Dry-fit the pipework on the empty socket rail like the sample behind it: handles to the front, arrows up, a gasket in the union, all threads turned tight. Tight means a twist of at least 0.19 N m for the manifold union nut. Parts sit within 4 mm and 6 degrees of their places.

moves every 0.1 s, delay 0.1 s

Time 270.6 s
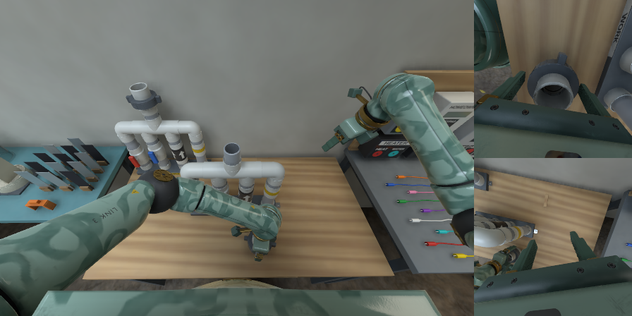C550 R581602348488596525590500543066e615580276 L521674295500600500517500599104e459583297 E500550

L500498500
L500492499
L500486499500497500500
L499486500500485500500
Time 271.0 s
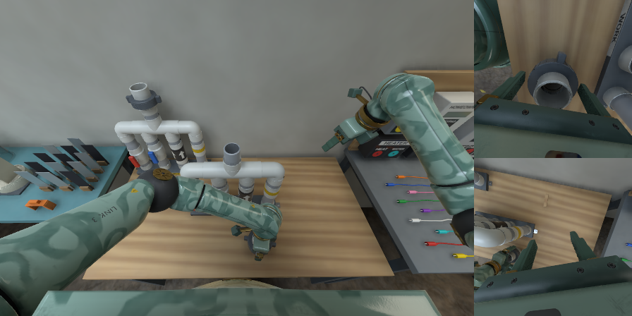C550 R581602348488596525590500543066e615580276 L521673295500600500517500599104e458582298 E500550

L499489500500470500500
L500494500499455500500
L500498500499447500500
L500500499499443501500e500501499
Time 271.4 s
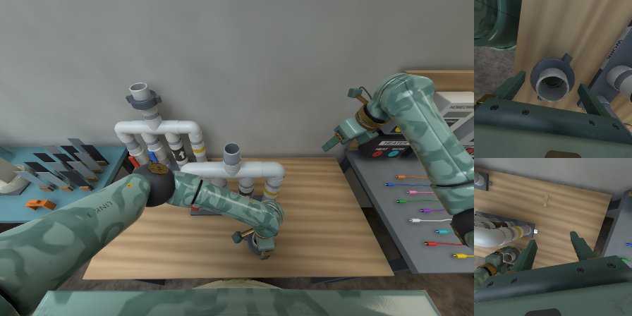C550 R581602348488596525590500543066e615580276 L521668295500600500478500597104e457581300 E500550

L500500499499442501500
L500499500500443500500
L500500500500443500500
L500500500499443500500
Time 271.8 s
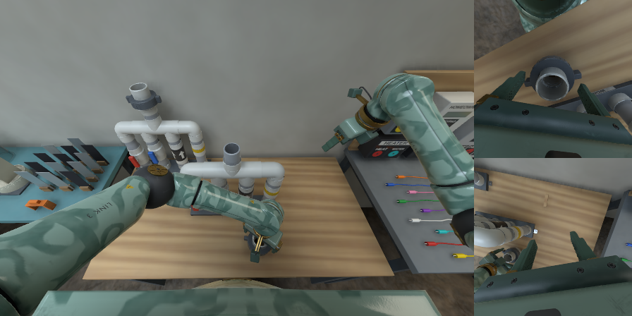C550 R581602348488596525590500543066e615580276 L521668295500600500413500549104e456582299 E500550

L500500499499442500500
L500500500500443500500
L500500500500442500500
L500499499499442500500e500502499
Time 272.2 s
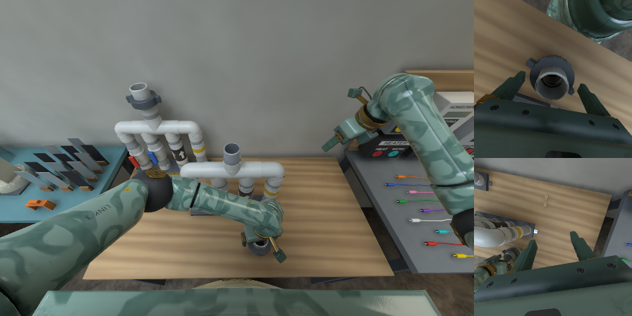C550 R581602348488596525590500543066e615580276 L521668295500600500405500468104e455584298 E500550

L500499499499442500500
L500499500499442500500
L500500500499442500500
L500500500499443500500
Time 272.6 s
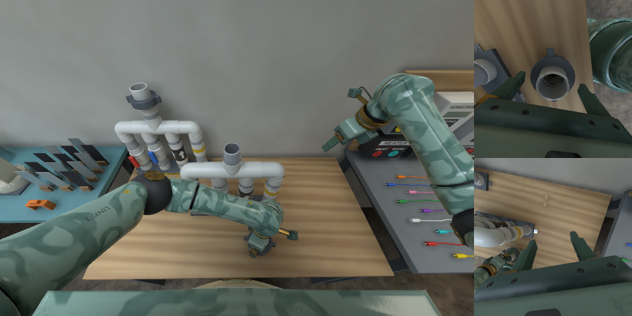C550 R581602348488596525590500543066e615580276 L521668295501600500461500408104e454585297 E500550

L500500500500443500500
L500500500500443500500
L500500499499442500500e499503497
L499499500499442500500
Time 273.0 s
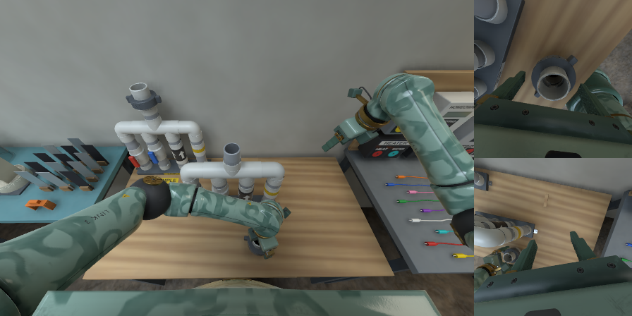C550 R581602348488596525590500543066e615580276 L521668295500600501542500409104e453588295 E500550

L500499500499443500500
L500500499499442500500
L500500499499443500500
L500500500500442500500
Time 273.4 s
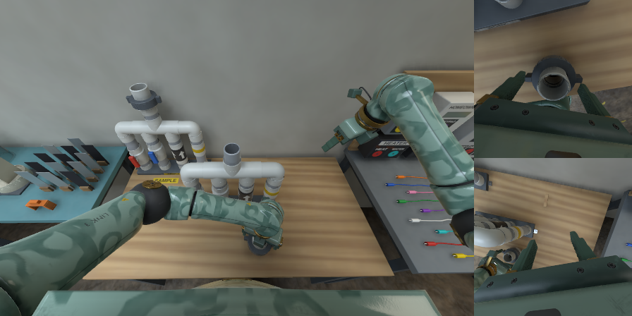C550 R581603348488596525590500543066e615580276 L521668295500600500596500471104e453590294 E500550

L500500500500443500500e499505497
L500501500500451500500
L500504500500461500500
L500510500500477500500
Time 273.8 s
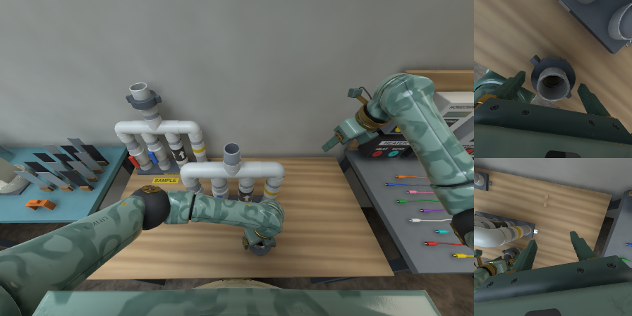C550 R581602348488596525591500543066e615580276 L521668295499600500588500548104e453592292 E500550

L500515499500491500500
L500512499
L500507500500500499471
L500503500
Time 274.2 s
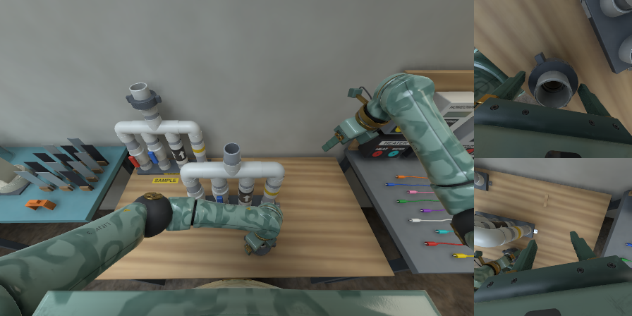C550 R581602348488596525590500543066e615580276 L521673295499600500576501565104e454595289 E500550

L499501500500501500500
hold
hold
hold
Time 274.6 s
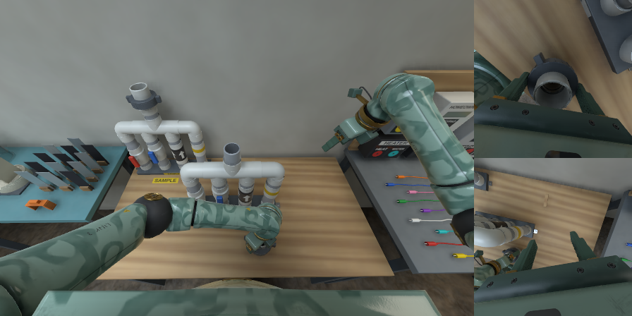C550 R581602348488596525590500543066e615580276 L521674295500600500576500565089e453595289 E500550

L500503500
L500504500500502500500
L499505499500515500500
L499506499501531500500
L499506499501545500500
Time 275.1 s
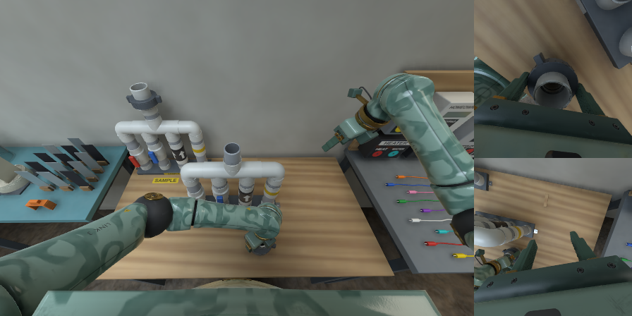C550 R581602348488596525590500543066e615580276 L521674295500600500585500553089e454595289 E500550

L499506499501553500500
L499506499501557500500e503493505
L498506499501558500500e503493506
L498506499501559500500e502494504
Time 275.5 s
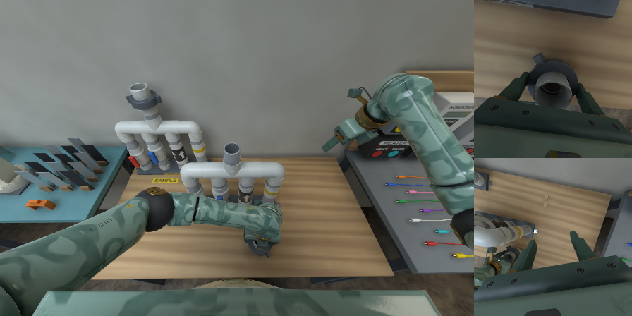C550 R581602348488596525590500543066e615580276 L521674295500600500598500480090e455592291 E500550

L498506499501558500500e502496503
L498506499501559500500
L497506499501558500500
L497506500501558501500
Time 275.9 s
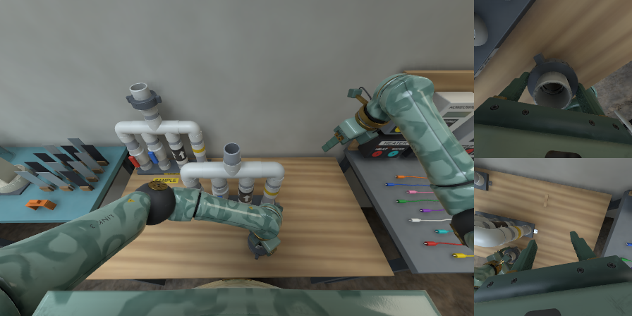C550 R581602348488596525590500543066e615580276 L522674295501600500550500414090e456589294 E500550

L497506500501558501500
L497507500502558501500
L497507500502559500500
L497507501502558500500
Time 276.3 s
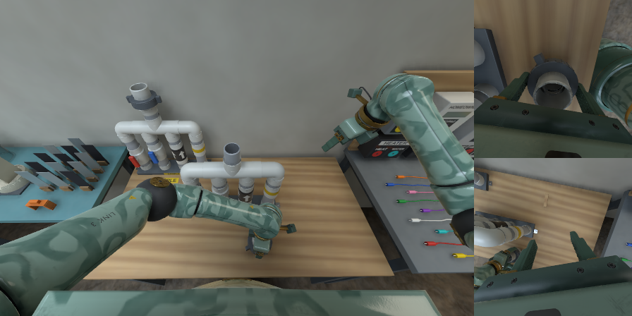C550 R581602348488596525590500543066e615580276 L522674295501600499470499405090e457587295 E500550

L497507501502558500500e504495503
L497506501503558500500
L497506501503558500500
L497506502502559499500
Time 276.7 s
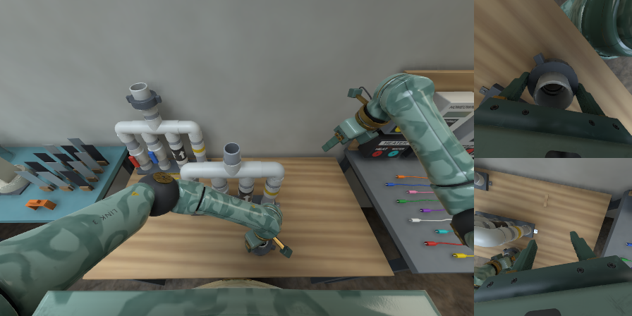C550 R581602348488596525591500543066e615580276 L521674295500600499409499459090e458585297 E500550

L498506502501558499500
L498506501501558499500
L498506501501558499500
L498506501501558499500
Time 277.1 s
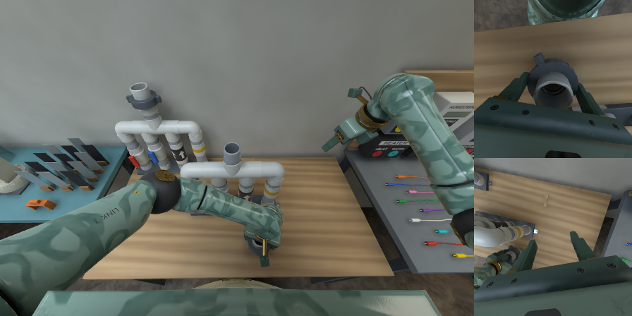C550 R581602348488596525590500543066e615580276 L521674295499600499409499540089e460583297 E500550

L498506501501558499500
L498506501500558499500
L499506500500557499500e503498500
L499506500500551500500
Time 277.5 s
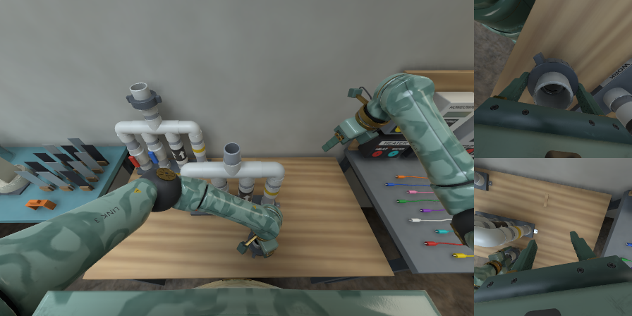C550 R581602348488596525590500543066e615580276 L521674295499600500469500595089e460582298 E500550

L499506500500541500500
L499506500500524500500
L499506500500509500500
L499506500500502500500
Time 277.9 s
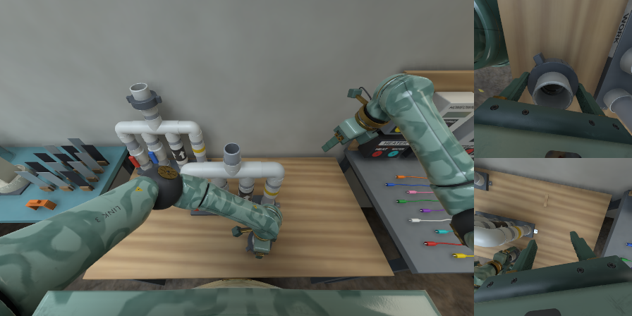C550 R581602348488596525590500543066e615580276 L521675295500600500516500599089e461581298 E500550

hold
hold
L499503500
L499501499500500500515
L499500499
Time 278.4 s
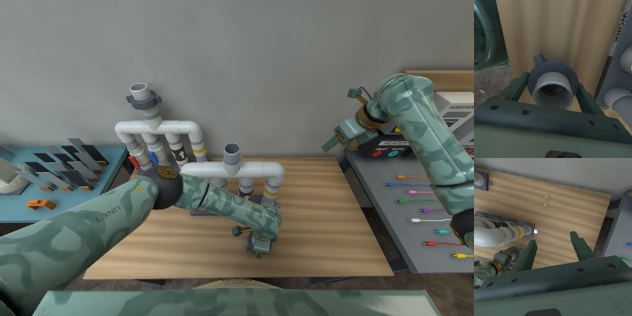C550 R581602348488596525590500543066e615580276 L521675295500600500516500599089e461581298 E500550

hold
L499499500
L499498500
L500498500
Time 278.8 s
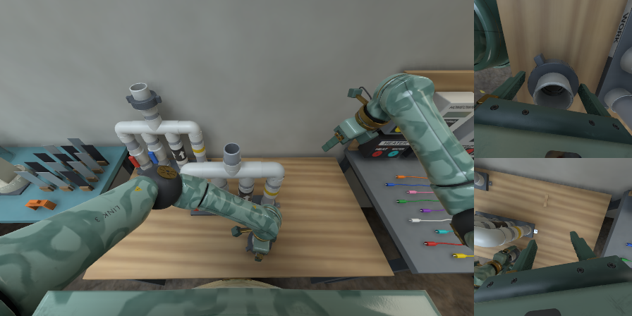C550 R581602348488596525590500543066e615580276 L521675295500600500516500599104e461581298 E500550

L500497500
L500492500
L500487500500498500500
L500487499500485500500
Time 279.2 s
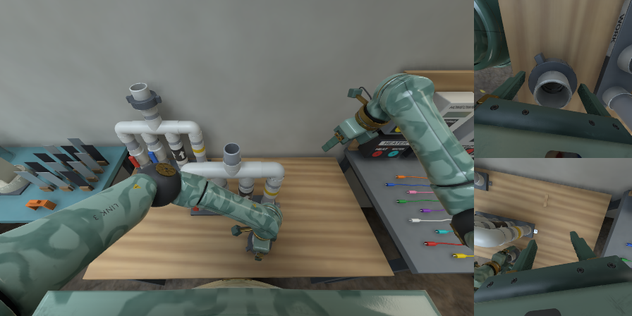C550 R581602348488596525590500543066e615580276 L521672295500600500516500599104e460580299 E500550

L499489499500470500500
L499494500499456500500
L500498500499447500500e500499501
L500500500499443500500
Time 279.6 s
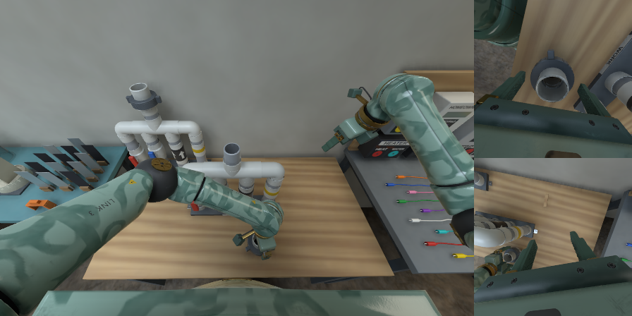C550 R581602348488596525590500543066e615580276 L521668295500600500468500595104e459578301 E500550

L500499499500443500500
L500499499500443501500
L500500499499443500500
L500500500499442500500
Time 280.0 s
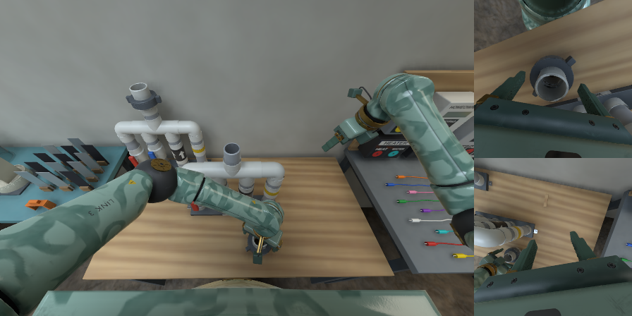C550 R581602348488596525590500543066e615580276 L521668295500600500408500540104e459578301 E500550

L500500500499443500500e499501500
L500500500500443500500
L500500500500443500500
L500499500499442500500
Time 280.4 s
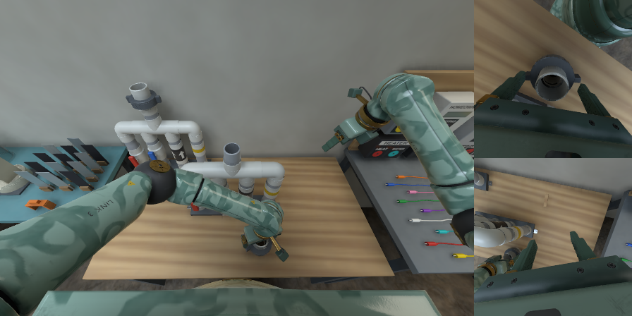C550 R581602348488596525590500543066e615580276 L521668295500600500409500459104e458579300 E500550

L500500499499444500500
L500502499499451500500
L500504500500461500500e502503498
L500510500500477500500
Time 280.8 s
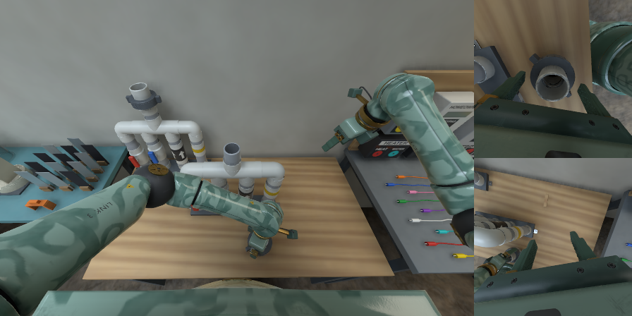C550 R581602348488596525590500543066e615580276 L521669295501600500462500408104e457581299 E500550

L500514500
L500512499500499500500
L500507500500500500471
hold
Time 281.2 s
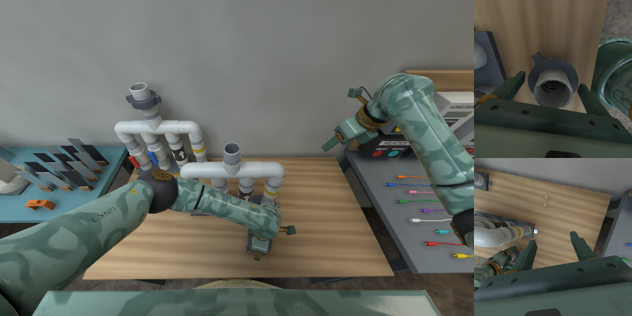C550 R581602348488596525590500543066e615580276 L521674295500600500475500403104e458583297 E500550

L500501499
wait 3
L500502499
L500504499500502500500
L499505499500515500500
L499505499500530500500
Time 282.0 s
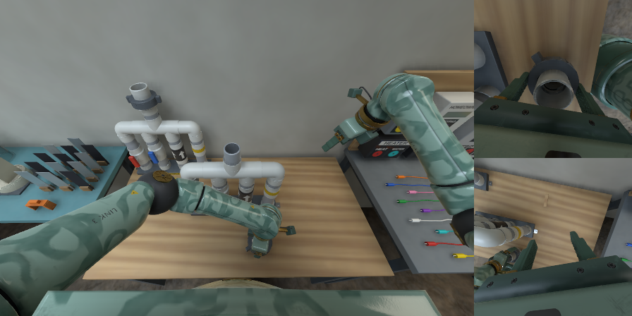C550 R581602348488596525590500543066e615580276 L521674295500600500474500403089e458584297 E500550

L499506499501543500500
L499506499501551500500
L499506499501555500500
L498507499501557500500
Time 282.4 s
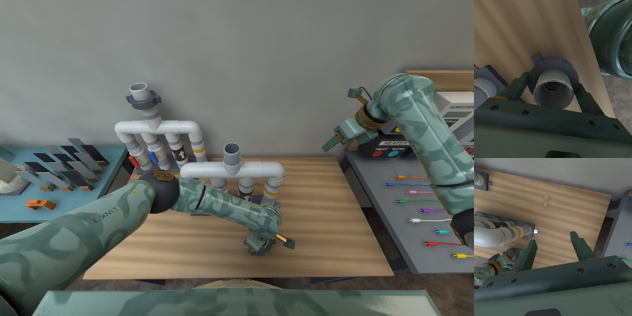C550 R581602348488596525590500543066e615580276 L521674295500600499427500432089e459583297 E500550

L498508499501557500500e504499500
L498509500501556500500e504500499
L497511500501556499500e498509494
L497512500501555499500e496512492
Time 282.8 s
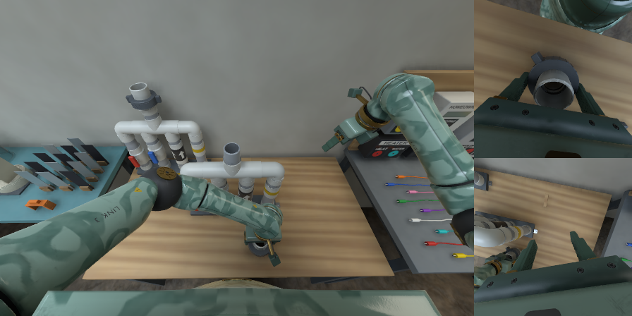C550 R581602348488596525590500543066e615580276 L522674295500600499400500507089e461581298 E500550

L496512500501547500500
L496512500501537500500
L496512500500528500500
L495512500500522501500
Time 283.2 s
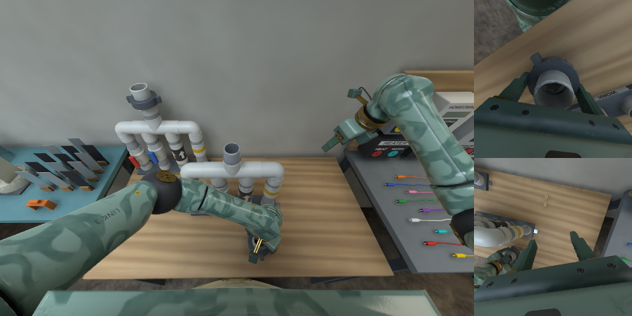C550 R581603348488596525590500543066e615580276 L522675295500600500427500568089e460583297 E500550

L495512501500519501500
L495512501500518501500
L495513501500518501500
L495513501500518501500
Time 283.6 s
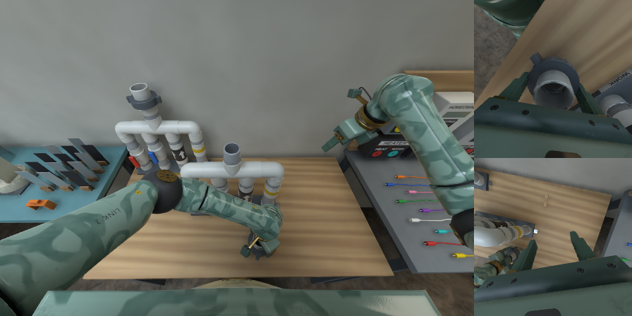C550 R581602348488596525590500543066e615580276 L522675295500600500450501586089e461583297 E500550

L495513501500519501500
L495513501501519501500
L495514501501519500500
L495514502501519500500
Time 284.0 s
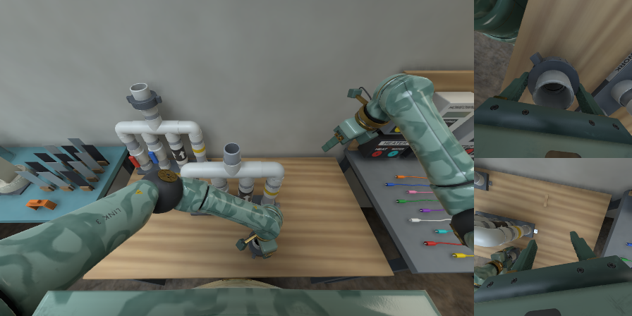C550 R581602348488596525590500543066e615580276 L522675295500600499473501596089e461583298 E500550

L495514502501519501500
L495514502500520501500
L495514501500520501500
L496513501500518501500
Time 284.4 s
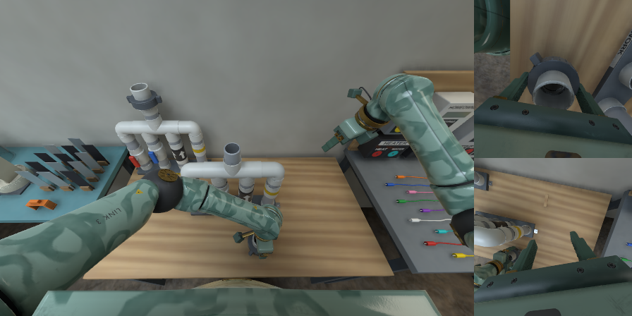C550 R581602348488596525590500543066e615580276 L522676295500600500500500600089e461582298 E500550

L496513500500511500500
hold
hold
L497506500
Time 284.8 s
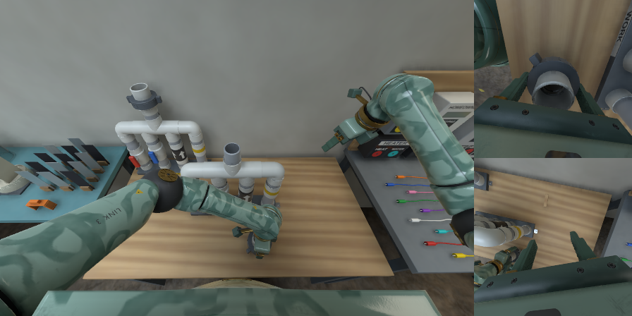C550 R581602348488596525590500543066e615580276 L522676295500600500515500599089e461582298 E500550

L497501500500502501519
L497499501
L498498500
hold
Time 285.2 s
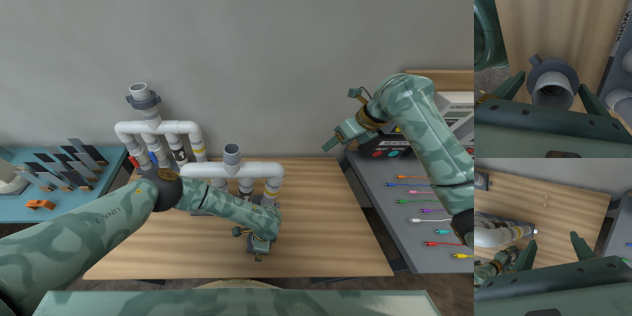C550 R581602348488596525590500543066e615580275 L521676295499600499517501599108e461582297 E500550

L500496500
L499486500e498488508
L499475500500499500500
L499466500500496499500
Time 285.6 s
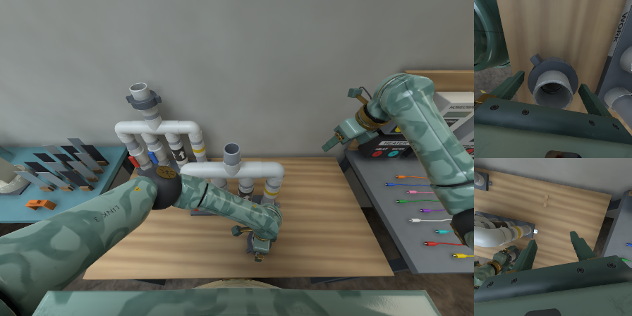C550 R581602348488596525590500543066e615580276 L521673295500600500517500599108e460580299 E500550

L500462499500492497500
L500468499499485495500
L501478499499478493500
L501488499500471491500
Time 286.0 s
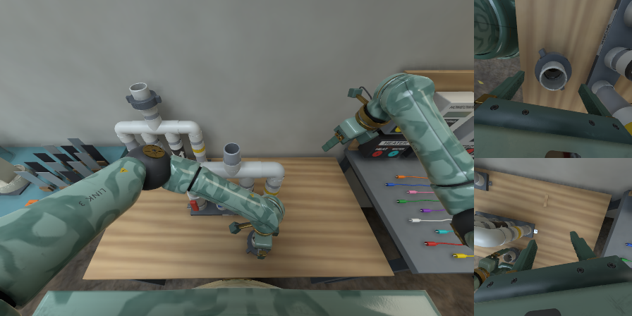C550 R581602348488596525590500543066e615580276 L521658295504600500505500600108e456571305 E500550

L501494500502466490500
L501501500503466490500
L501505501503469491500
L500509500503477493500
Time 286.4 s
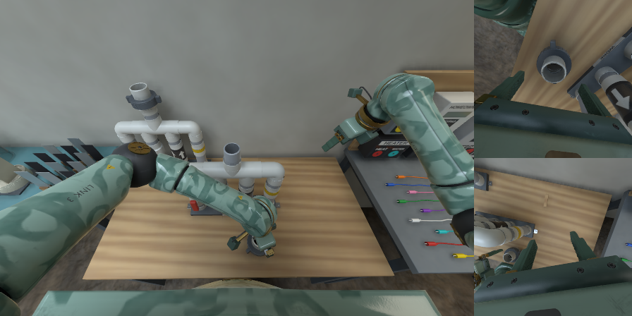C550 R581602348488596525590500543066e615580276 L521655295516598508461499592108e449572305 E500550

L500511501502485495500
L500508500501493498500
hold
hold
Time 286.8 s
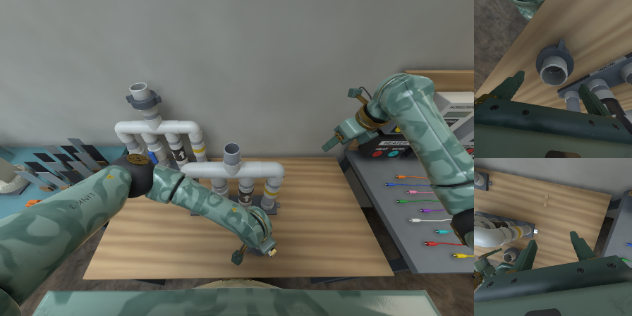C550 R581602348488596525590500543066e615580276 L521659295521597515439501580108e446577303 E500550

L500510499
L500521498
L500527497
L500528498
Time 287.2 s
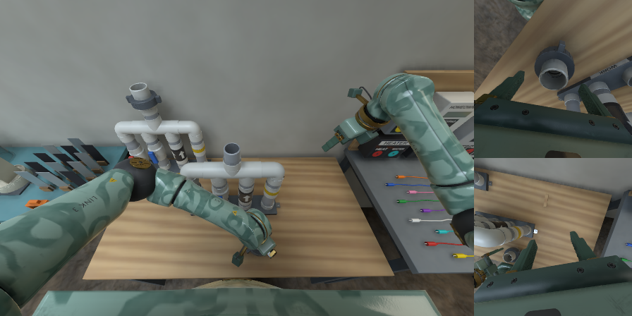C550 R581602348488596525590500543066e615580276 L521664295520597515439500579108e447580301 E500550

L500526499
L500522499
L500512499
L499504499500500500467
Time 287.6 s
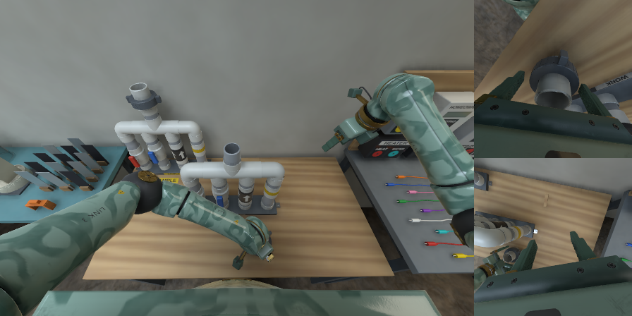C550 R581602348488596525590500543066e615580276 L521675295520597515439500580108e449586297 E500550

hold
L500500500
hold
hold
hold
